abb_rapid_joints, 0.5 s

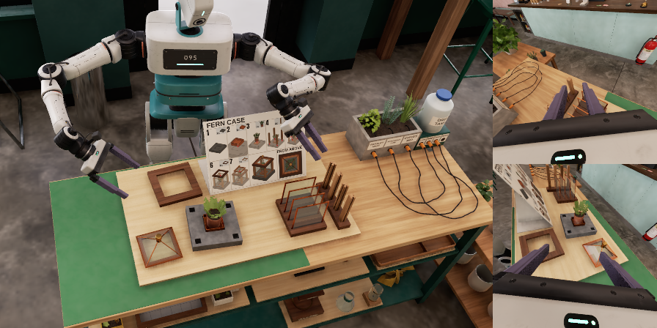R joints 80 59 -83 79 -47 62 -70, 564 -224 200, 20 76 -62, 97 -26 0, 128. L joints 87 56 -69 106 -143 108 81, 573 437 339, 52 60 -60, 76 -65 0, 38. Torso joints 401. Base. Camera 1706 -90 1600, -65 15 -75, 11 99 11
T_ROB_R: MoveAbsJ [80.3,59.5,-83.4,78.6,-47.0,62.2,-69.5], vmax, fine, tool0;
T_ROB_R: g_MoveTo 127.5;
T_ROB_L: MoveAbsJ [86.7,55.7,-68.7,105.5,-142.6,108.1,80.6], vmax, fine, tool0;
T_ROB_L: g_MoveTo 38.5;
Set_torso [401.4];
Set_base [0.0,0.0,0.0];

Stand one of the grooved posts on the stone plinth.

T_ROB_R: MoveAbsJ [80.2,59.4,-83.4,78.5,-47.0,62.2,-69.6], vmax, fine, tool0;
T_ROB_L: MoveAbsJ [93.3,53.8,-87.6,98.9,-138.5,113.7,102.9], vmax, fine, tool0;
Set_torso [402.3];
